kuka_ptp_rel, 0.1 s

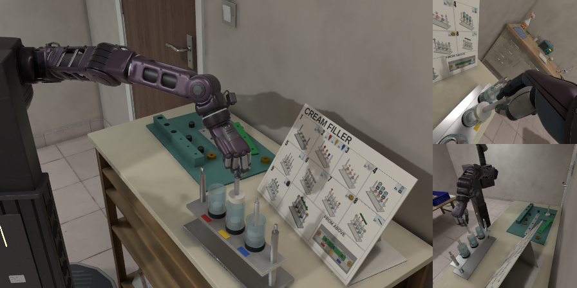R joints 66 143 -122 34 -60 51 -146, -358 -662 258, 1 0 -100, -80 -60 0, 5, tips 13 29 104, 20 47 105, 6 47 106, -8 35 50, -18 34 46. Torso joints 706. Base. Camera -1225 -563 862, 85 -5 -52, -7 -100 -1

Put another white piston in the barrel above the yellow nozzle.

PTP_REL {A1 0.18, A2 0.14, A3 -0.32, A4 0.61, A5 -0.23, A6 -0.52, A7 0.46}
GRIP(0.0)
